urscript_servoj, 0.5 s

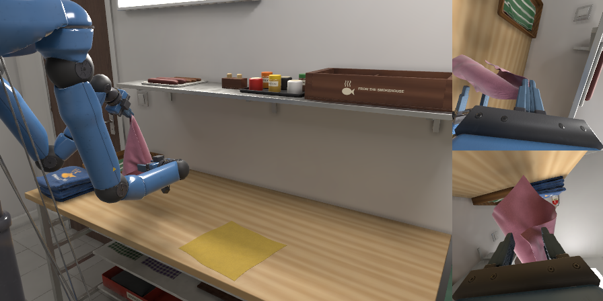R joints 0 7 81 80 -78 -90, 523 -2 209, 21 96 -17, -98 21 0, 56. L joints -32 16 131 -36 -106 -75, 532 82 416, 73 21 -64, 66 2 75, 2. Torso joints 806. Base. Camera -509 -1057 724, 80 51 -30, 53 -84 -2
servoj([0.0039, 0.1212, 1.4170, 1.4050, -1.3602, -1.5735]) # right
rq_move(103) # right
servoj([-0.5612, 0.2862, 2.2863, -0.6350, -1.8421, -1.3087]) # left
rq_move(250) # left
set_torso([0.806])
set_base([0.000, 0.000, 0.0000])

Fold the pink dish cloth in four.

servoj([0.0016, 0.1191, 1.4164, 1.4055, -1.3576, -1.5749]) # right
rq_move(169) # right
servoj([-0.5615, 0.2856, 2.2869, -0.6355, -1.8411, -1.3096]) # left
rq_move(255) # left
set_base([0.000, 0.000, -0.0002])
